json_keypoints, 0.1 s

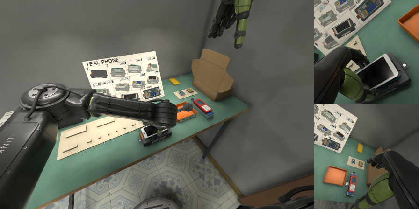R 421 -256 419, 0 0 -100, 100 0 0, 96, tips 15 -12 123, 21 106 124, 4 106 125, -13 107 122, -28 104 102. L 412 -58 60, 0 0 -100, -96 -28 0, 55, tips 15 -11 124, 23 -81 125, 6 -80 125, -10 -43 56, -22 -42 50. Base. Head -10 42. Camera 104 -16 488, 73 -12 -67, -17 -99 0
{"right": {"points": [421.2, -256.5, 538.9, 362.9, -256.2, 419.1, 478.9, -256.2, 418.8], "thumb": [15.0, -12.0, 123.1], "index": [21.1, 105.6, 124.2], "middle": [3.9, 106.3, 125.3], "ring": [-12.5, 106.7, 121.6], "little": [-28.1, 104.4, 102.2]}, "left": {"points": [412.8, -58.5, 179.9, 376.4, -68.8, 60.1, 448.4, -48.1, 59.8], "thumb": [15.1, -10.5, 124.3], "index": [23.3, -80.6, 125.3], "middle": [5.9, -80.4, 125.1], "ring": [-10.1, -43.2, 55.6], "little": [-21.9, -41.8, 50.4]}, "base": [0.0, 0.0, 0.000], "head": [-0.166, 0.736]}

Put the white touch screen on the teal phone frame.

{"right": {"points": [421.1, -256.3, 539.0, 362.8, -256.2, 419.1, 478.8, -256.2, 418.8]}, "left": {"points": [412.9, -58.6, 174.9, 383.7, -66.4, 54.9, 441.4, -50.0, 54.8], "thumb": [15.9, -19.5, 123.5], "index": [22.8, -76.2, 125.4], "middle": [5.8, -75.2, 124.1], "ring": [-10.3, -43.5, 55.5], "little": [-21.5, -41.8, 50.3]}, "base": [0.0, 0.1, 0.000]}
